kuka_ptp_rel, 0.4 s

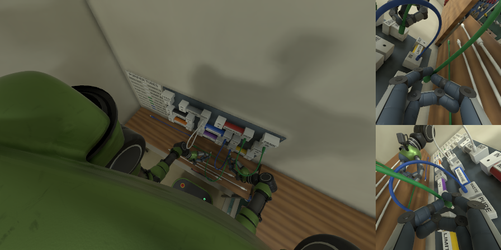R joints 17 -14 93 40 -96 -66, 399 -106 961, 41 88 -25, 56 -2 83, 0, tips 0 2 139, 12 14 146, -12 -21 98. L joints 0 -12 72 47 -69 -66, 381 25 856, 45 -86 -25, -54 -4 -84, 0, tips 0 -5 139, 12 -18 146, -12 20 98. Torso joints 806. Base. Camera 90 32 1795, 43 24 -87, 49 -87 0

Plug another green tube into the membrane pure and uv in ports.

R: PTP_REL {A1 -1.16, A2 4.58, A3 -3.29, A4 2.11, A5 -1.05, A6 -1.39}
R: SET_thumb({thumb_x 0.0, thumb_y 3.2, thumb_z -3.2})
L: PTP_REL {A1 -0.23, A2 6.99, A3 -7.29, A4 2.07, A5 -1.73, A6 -3.58}
